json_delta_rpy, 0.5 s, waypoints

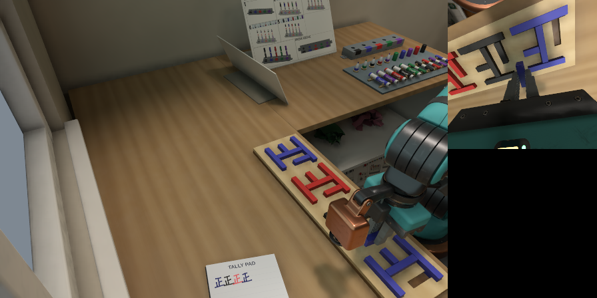R 125 502 85, 1 0 -100, -89 45 -1, 13. Base. Camera 92 987 644, 51 -56 -66, -74 -67 -1

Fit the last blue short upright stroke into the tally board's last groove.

{"arm": {"position": {"x": -99.7, "y": -10.2, "z": -19.7}, "rotation": {"roll": 0.1, "pitch": 0.9, "yaw": 5.5}, "grip": 0.00}, "base": {"forward": 0.1, "left": -0.1, "turn_left": 0.0}}
